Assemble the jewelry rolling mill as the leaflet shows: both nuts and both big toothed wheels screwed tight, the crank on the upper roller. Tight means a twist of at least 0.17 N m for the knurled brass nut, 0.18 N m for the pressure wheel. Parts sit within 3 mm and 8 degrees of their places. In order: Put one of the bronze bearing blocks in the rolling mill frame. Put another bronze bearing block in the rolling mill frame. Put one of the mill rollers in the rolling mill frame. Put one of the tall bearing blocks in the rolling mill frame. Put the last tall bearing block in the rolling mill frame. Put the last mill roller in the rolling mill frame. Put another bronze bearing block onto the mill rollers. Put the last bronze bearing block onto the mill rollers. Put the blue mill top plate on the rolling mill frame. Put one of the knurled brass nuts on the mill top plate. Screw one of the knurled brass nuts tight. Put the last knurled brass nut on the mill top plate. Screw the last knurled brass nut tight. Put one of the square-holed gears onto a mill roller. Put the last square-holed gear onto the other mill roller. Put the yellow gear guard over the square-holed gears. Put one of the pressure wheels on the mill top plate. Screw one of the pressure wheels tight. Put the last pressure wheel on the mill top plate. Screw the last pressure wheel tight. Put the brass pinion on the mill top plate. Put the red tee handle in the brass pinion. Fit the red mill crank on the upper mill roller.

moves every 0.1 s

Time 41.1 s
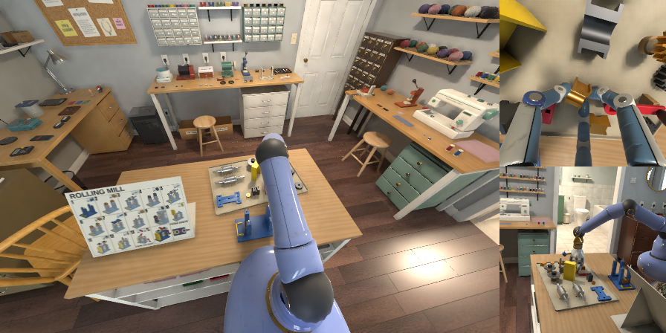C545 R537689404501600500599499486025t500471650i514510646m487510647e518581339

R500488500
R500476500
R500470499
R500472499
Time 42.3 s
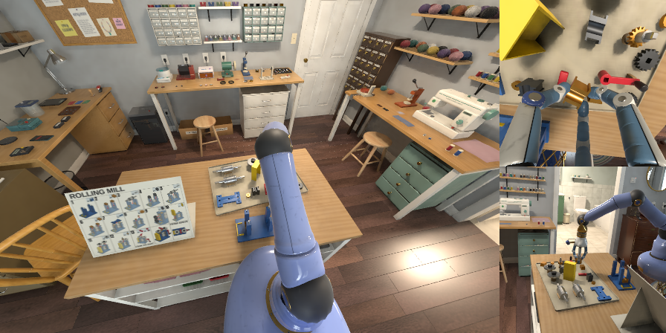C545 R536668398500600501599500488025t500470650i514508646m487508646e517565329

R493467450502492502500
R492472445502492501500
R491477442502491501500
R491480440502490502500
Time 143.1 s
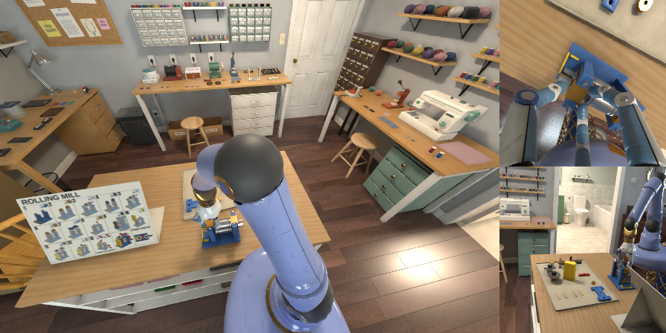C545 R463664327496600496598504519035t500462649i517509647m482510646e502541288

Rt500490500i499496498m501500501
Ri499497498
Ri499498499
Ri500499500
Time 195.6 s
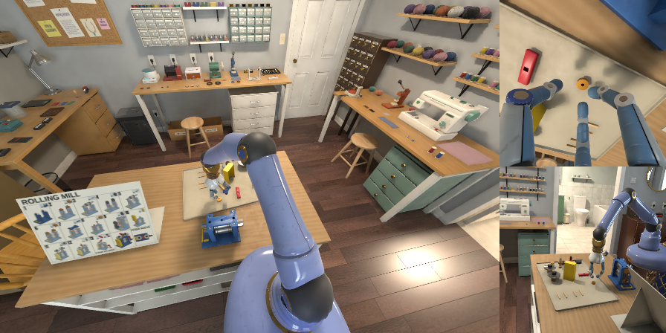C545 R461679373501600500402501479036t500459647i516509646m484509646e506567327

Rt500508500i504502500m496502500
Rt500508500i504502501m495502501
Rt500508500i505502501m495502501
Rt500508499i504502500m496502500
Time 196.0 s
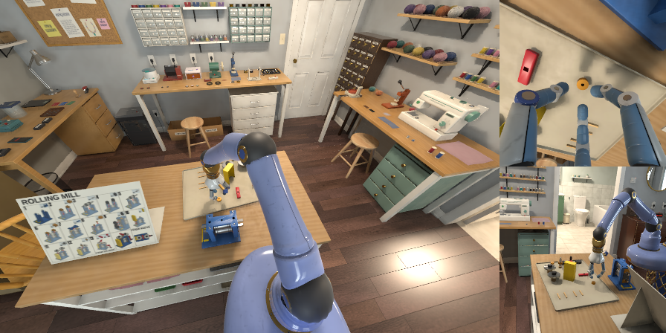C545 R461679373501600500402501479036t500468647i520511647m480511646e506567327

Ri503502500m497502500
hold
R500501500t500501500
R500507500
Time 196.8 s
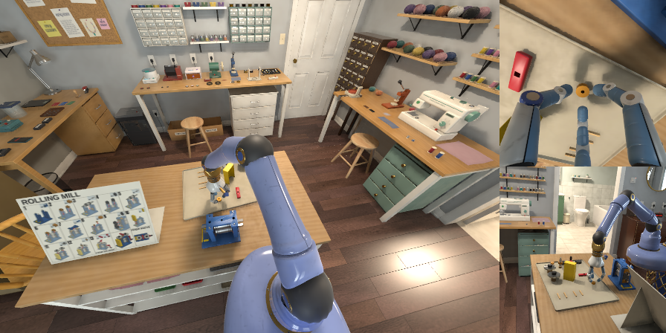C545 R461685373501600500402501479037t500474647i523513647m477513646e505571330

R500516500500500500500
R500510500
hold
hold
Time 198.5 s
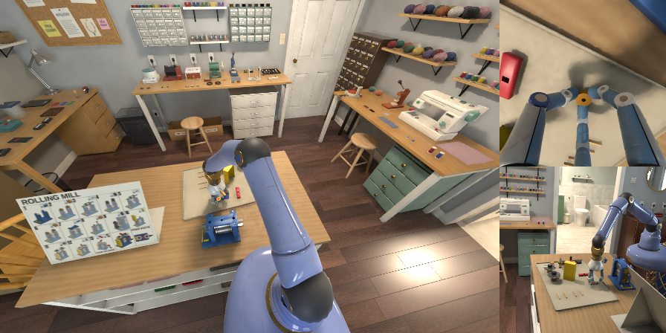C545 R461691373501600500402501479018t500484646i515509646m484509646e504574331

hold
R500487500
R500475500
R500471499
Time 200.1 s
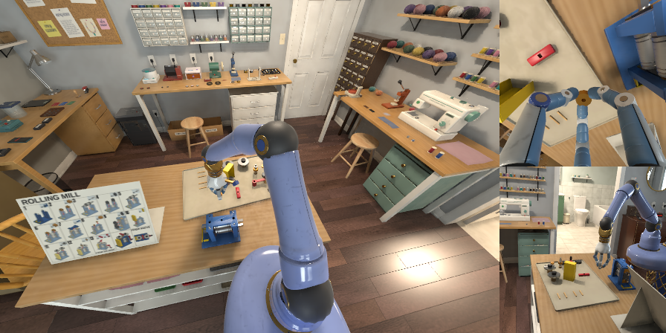C545 R467665364501600500431501428018t500484646i515509646m484509646e517555321

R511486484499465500500
R511487484499465500500
R511488484500465500500i488492494m514494493
R511488484500465500500
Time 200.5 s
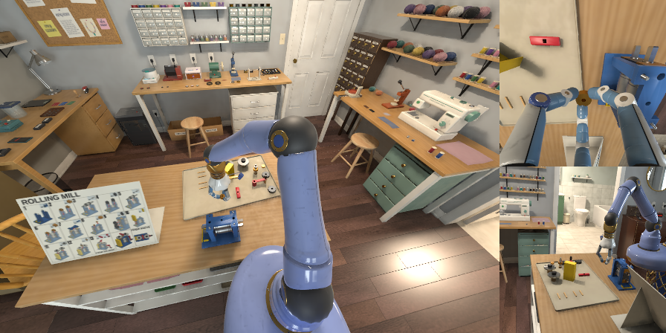C545 R471660358501600500471500404018t500484646i515509646m484509646e525550317

R512489483499464500500
R513489482499464500500
R513489481499465500500
R514490478499465500500
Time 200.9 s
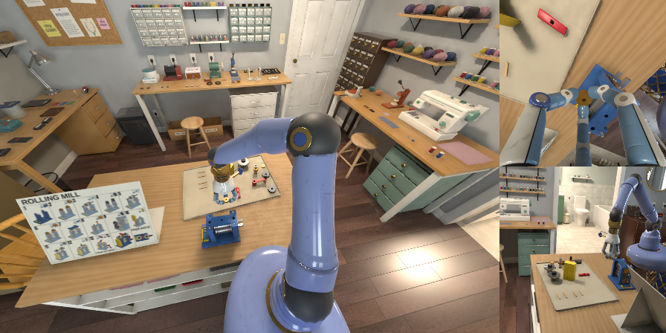C545 R476655350501600500524500403018t500484646i516508646m485510646e532546312

R516493477499466500500
R516499478500473500500
R513505481500481500500t500509496i486493493m512492494
R507505489499490499500
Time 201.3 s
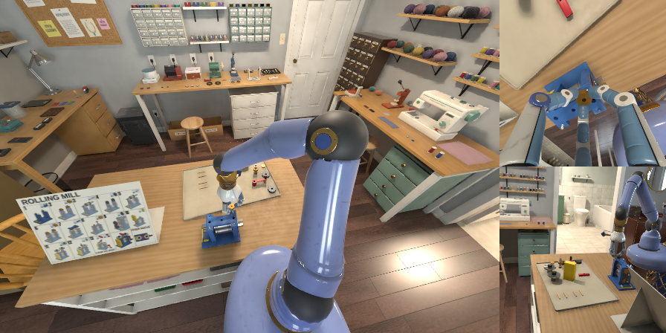C545 R483654340500600501566500425018t500484646i516508646m485510646e538542305

R503502497
hold
hold
hold
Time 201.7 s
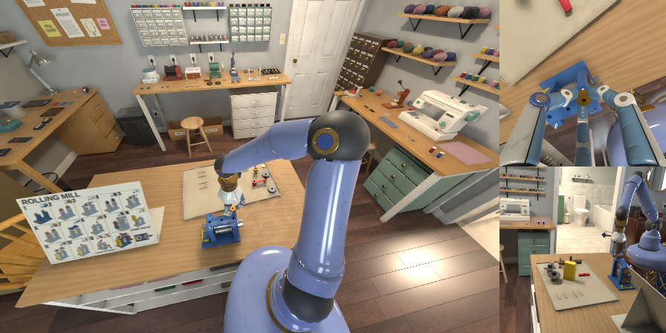C545 R484655339501600500568499427018t500484646i515509646m484509646e538542306

R499502500
R499504499500500501500
R500506499
R501507500
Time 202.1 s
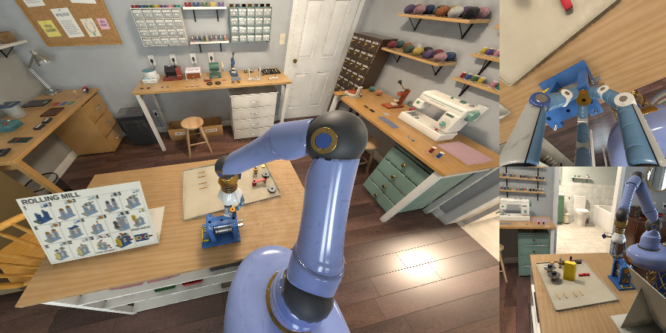C545 R484657339501600500568499427018t500484646i515509646m484509646e538543307

R500508500
R500507500
R500504500
hold
hold
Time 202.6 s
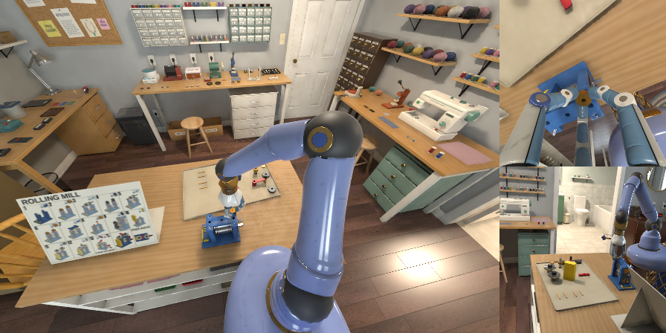C545 R484659339501600500568499427018t500484646i515509646m484509646e538544309

R501499500500523500500
R501497500500545500500
R501497500500553499500
R501498500500554500500
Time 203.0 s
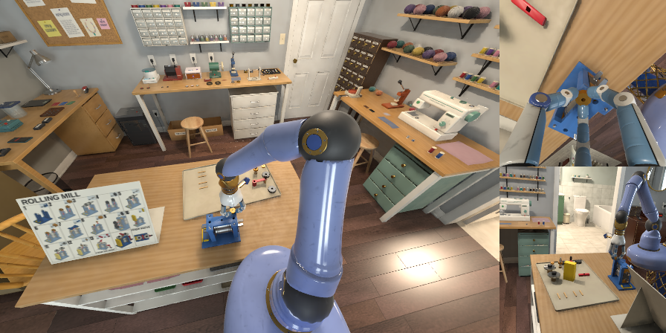C545 R484659339501600500522499403018t500484646i515507646m484510646e534541305

R501498500500555500500i487496493m513491493
R501498500500554500500
R501498500500554499500
R501498500500554500500
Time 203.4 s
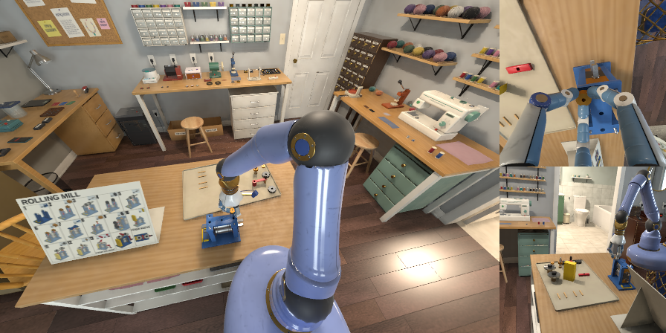C545 R485659338500600500453500412018t500485646i515508646m484510646e529539300

R501498500500554500500
R501498500500554500500
R501498499500554500500i485496493m513489492
R501498499500554500500
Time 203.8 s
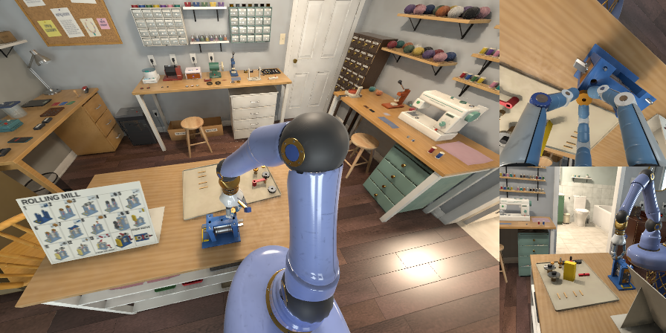C545 R485659338500600500401500484018t500485646i516508646m484511646e525538297

R500498499499554500500
R500498499499555500500
R500498500500554500500
R500498500500554499500
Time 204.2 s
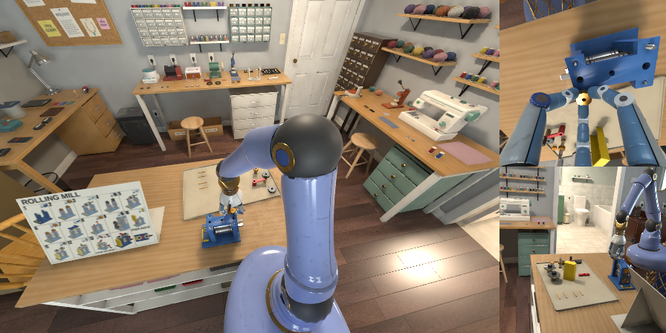C545 R485659338500600500421500561018t500485646i515509646m484510646e522538295

R500498499500554500500
R500498499500554500500
R501498500500554500500
R500498500500554500500
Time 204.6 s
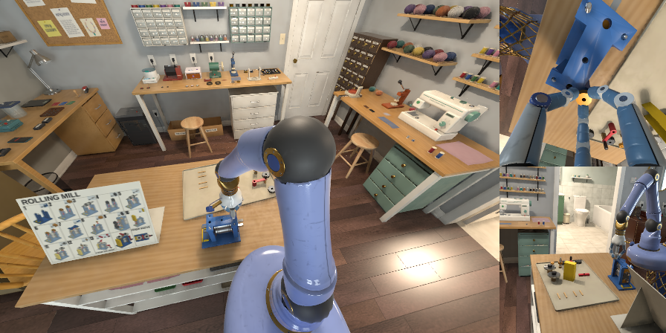C545 R484659337500600500490500599018t500485646i515509646m484510646e519537293

R500498500500554500500
R500498500500555500500
R500498500500554500500
R500498500500553500500
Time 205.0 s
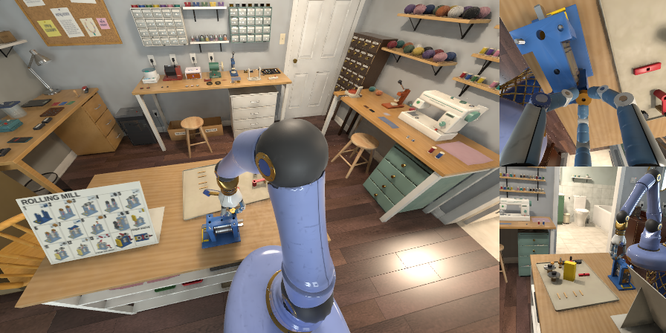C545 R484659338500600500558500582018t500485646i515508646m484510646e516538291

R500498500500553500500
R500498500500555500500t500508496i485497493m513489492
R501498500499554500500
R501498500499550500500
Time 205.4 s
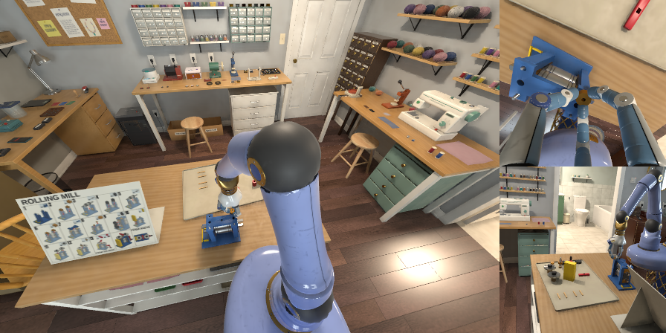C545 R484659338500600499600500505018t500484646i515509646m484509646e513538289

R500498500500532499500
R500498499
hold
hold
Rt500504498i492498497m507495496
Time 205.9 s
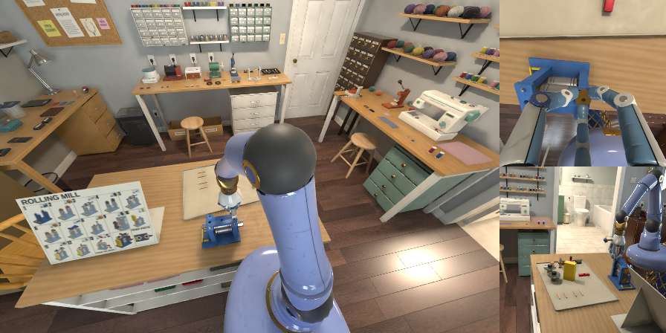C545 R484659338501600500597499476019t500484646i515509646m484509646e512538289

Rt500501500i499500500m501500500
Rt500499500i501501500m499500500
Rt500498500i501501500m499501500
Rt500498499i501501499m498501499
Rt500497499i502501499m497501499
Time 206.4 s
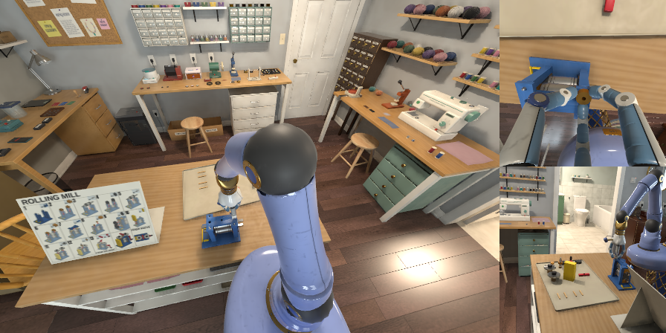C545 R484658338501600500597499477023t500482646i517510647m482510646e512538289

Rt500494500i505503499m495503500
Rt500494501i505503500m497502501
Ri503502501
R500500500
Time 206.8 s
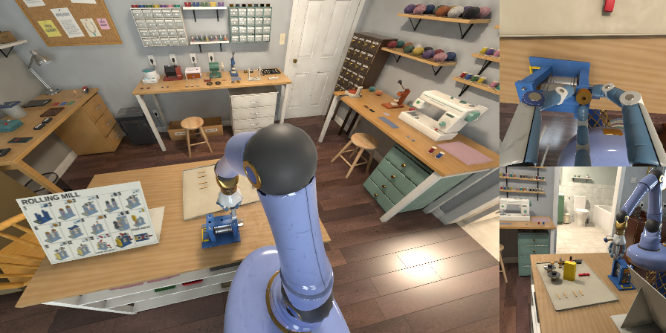C545 R484658338501600499597499477033t500476647i522512646m478513647e512538289

R501500500500488500500t500499500
R502500500500466500500
R502499500500450501500
R501499500500445501500
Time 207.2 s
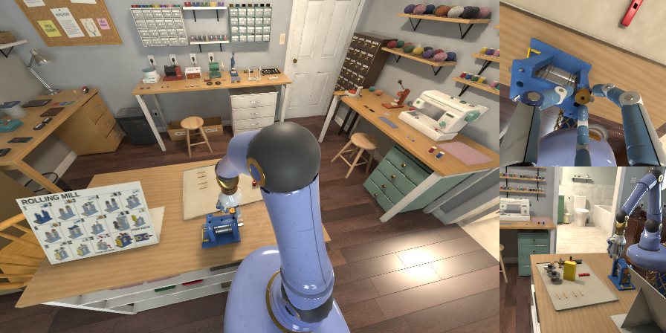C545 R484658338501600499598500520034t500475647i522513647m478513647e514538289

R501500500500445500500
R500500500500444500500m499500500
R500500500500445500500
R500499500500445500500
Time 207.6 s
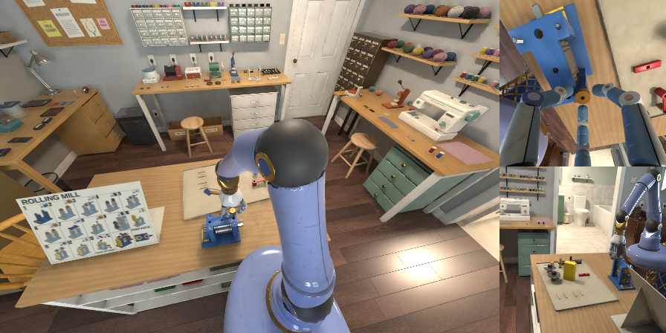C545 R484658338501600500559500581034t500475647i522513647m478513647e516538291

R500500500500445500500
R500500500500445500500
R500500500500444500500
R500500500500445500500
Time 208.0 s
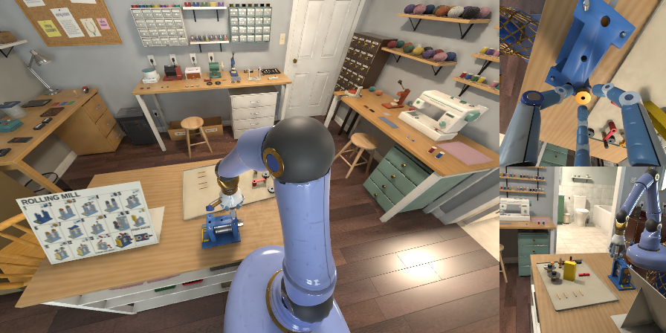C545 R484658338501600500470500596035t500475647i522513647m478513647e519538293

R500500500500445500500
R501500500499445500500
R501500500499444500500
R500500500500445500500
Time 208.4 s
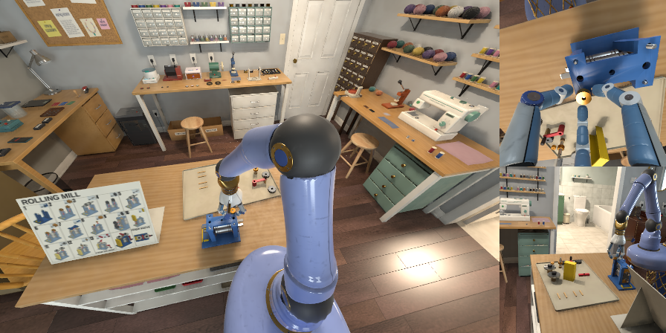C545 R484658338501600499409501542035t500475647i522513647m478513647e522538295

R500499500500445500500
R500499500500445500500
R500500500500444500500
R500500500500445500500e512503509
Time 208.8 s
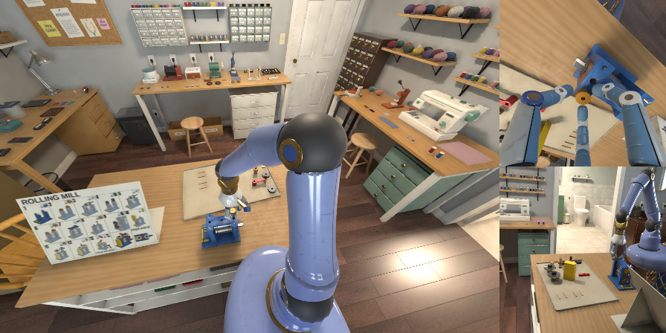C545 R484658338501600500404501472035t500475647i522513647m478513647e525538298

R500500500500445501500
R500500500500445501500
R500500500500445500500
R500500500500444500500
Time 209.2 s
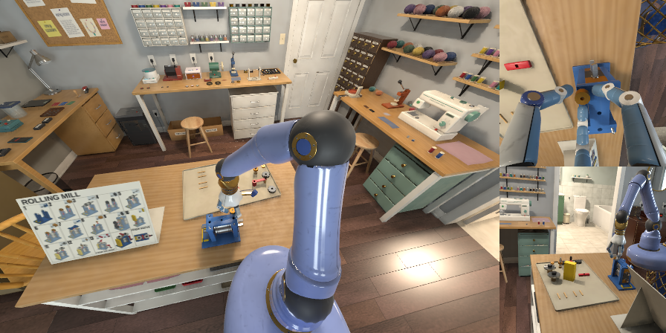C545 R484658338501600500466500406035t500475647i522513647m478513647e531540302

R501500500500445500500
R500500500500445500500
R500500500500445500500
R500500500500445501500
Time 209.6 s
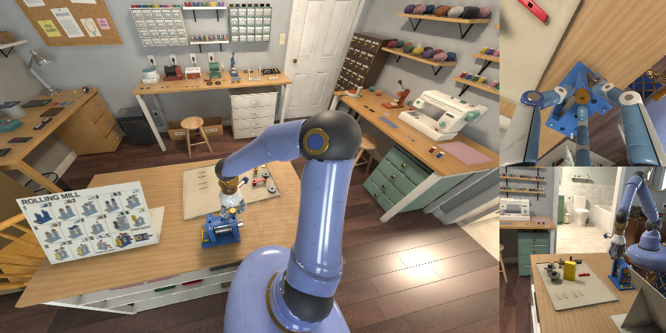C545 R484658338501600500547499412035t500475647i522513647m478513647e536542306

R500500500500457501500
R500500500500479500500
R500500500500495500500e504502503
Re503501502
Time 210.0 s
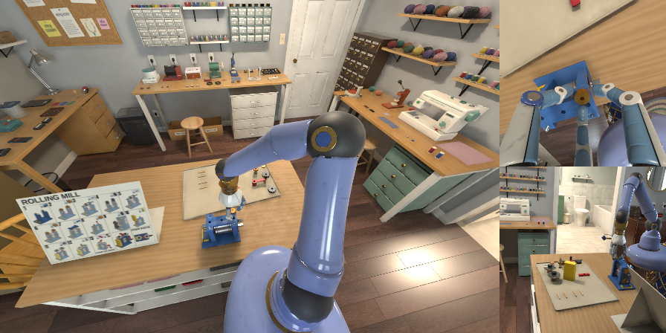C545 R484658338501600500577499436035t500475647i522513647m478513647e540544309

hold
hold
Rt500505500i495497500m505497500
hold
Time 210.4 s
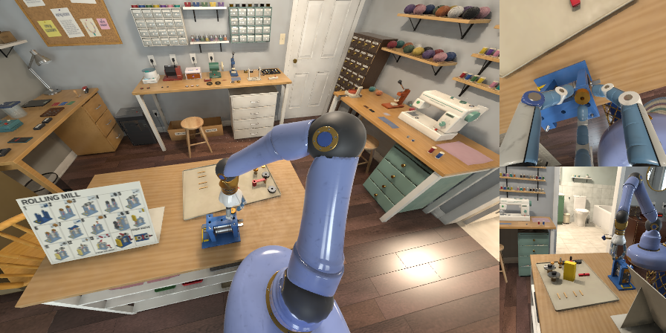C545 R484659338501600500577499436031t500477647i520512647m479512647e540544309

Rt500505500i495497500m505497500
Rt500505500i495497500m505497500
Rt500505500i495497500m505497500
Rt500503500i495497500m503499500
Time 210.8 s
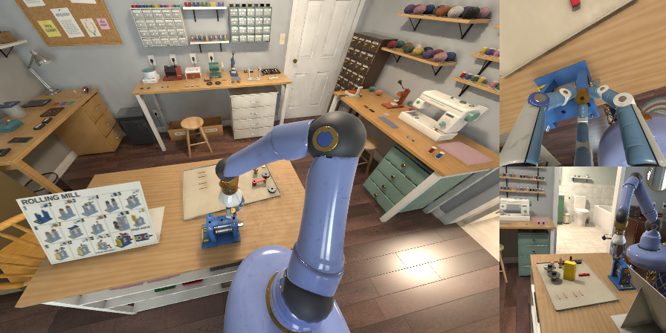C545 R484658338501600500577499436021t500481647i515509648m483509648e540544309

Rt500502499i497498498m504498498
Rt500506497i492495495m509495495
Rt500509495i488493493m513493493
Rt500508497i491495495m510494495
R500500500500512500500t500507497
R500500500500534500500
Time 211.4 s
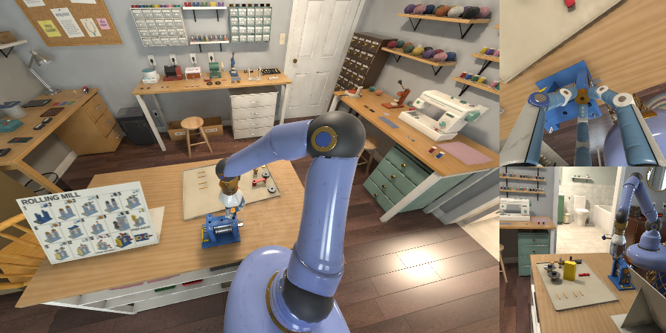C545 R484659338501600500572499431019t500482647i514508647m484509647e539544309

R500499500500550500500
R500499500500555500500t500508497i490494495m510493495
R501500500500556499500t500509496i488494494m512492494
R501500500500555499500t500510495i487493493m513491493
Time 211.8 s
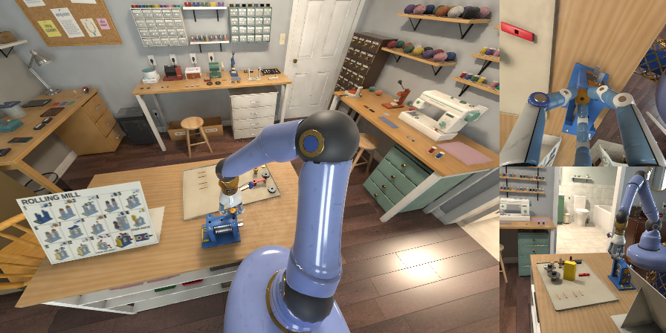C545 R484659338501600500502500400019t500482647i514508647m484509647e533541304

R500499500500555500500
R501499500500556500500
R501499500500555500500t500509496
R501499500500555500500
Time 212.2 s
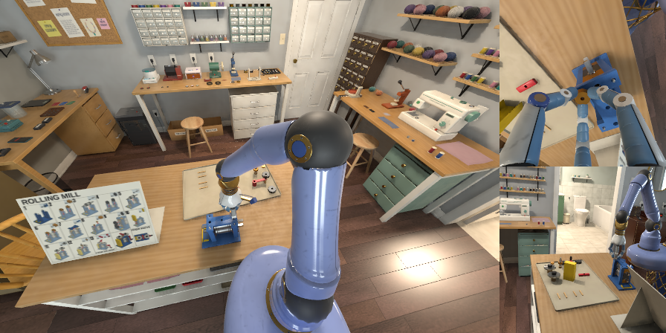C545 R484659338500600500421500439019t500483646i514509647m484509647e528539300

R501499500500555499500
R501499500499556499500
R501499500499555500500
R501499500500555500500
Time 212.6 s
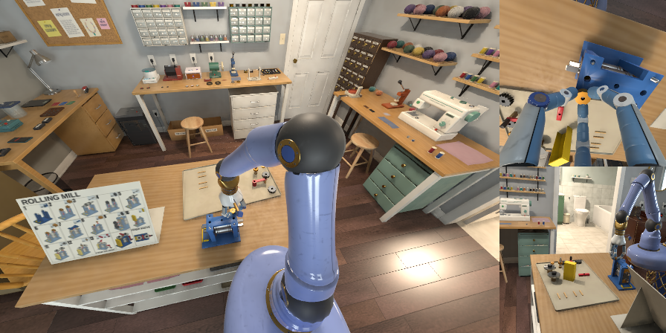C545 R484659338500600499402501517019t500483646i515509647m485509647e524538297

R501499500500555500500
R501499500500555500500
R501499500500556500500
R501499500500556500500
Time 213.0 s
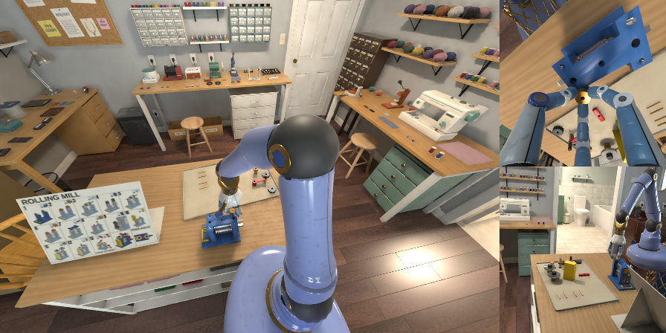C545 R484659338500600500438500578019t500483646i515508647m485509647e521538294

R501499500500555500500
R500499499499555500500
R500499499499556500500
R500499500500556499500
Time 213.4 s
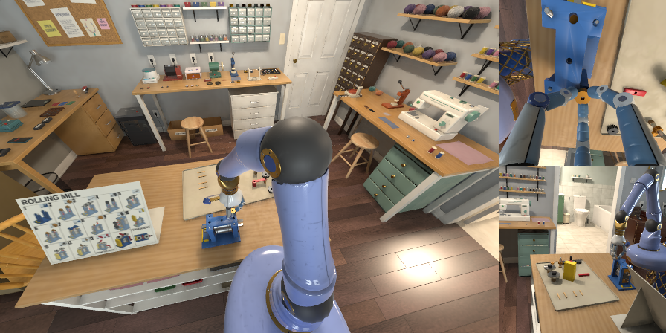C545 R484659338500600499527501596019t500482646i515508647m485509647e518538293

R500499500500555499500
R500499500500555500500
R500499500500555500500
R500499499500555500500
